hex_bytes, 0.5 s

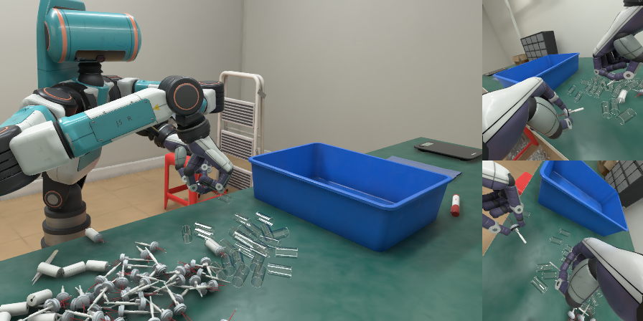R -70 320 775, -26 96 -10, 90 28 33, 0, tips 17 41 103, 20 51 102, 6 34 80, -8 29 72, -17 28 67. L -93 339 913, 21 85 -49, -98 21 -6, 3, tips 15 -32 122, 16 -65 123, 7 -35 86, -8 -31 77, -18 -32 69. Camera 413, 1 29 96, 100 -3 0

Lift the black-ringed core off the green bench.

9D4839902A907C3684FFF80080080080080080080080080080080080080080080072189770AA29981AADF93800800800800800800800800800800800800800800800
